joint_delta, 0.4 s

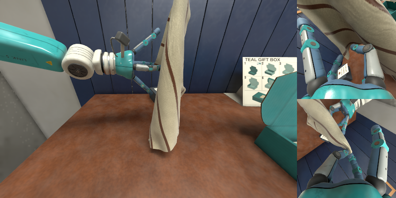R joints 93 60 -53 121 83 -71 61, 447 -78 459, 54 47 -70, 67 26 69, 0, tips 0 1 123, 76 0 122, 0 9 126, -75 0 122. L joints 73 45 -87 97 -128 -16 -63, 499 -26 267, 25 -96 -9, -97 -25 1, 29, tips 0 22 123, 94 0 111, 0 -21 123, -95 0 110. Torso joints 502. Base. Head 0 28. Camera 168 0 324, 88 0 -47, 0 -100 0

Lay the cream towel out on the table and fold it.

Rt500516489i501500500m500470479r500500500 L500500500500500500500485t500492501i503500498m500509500r498500498 B500500500 E500500
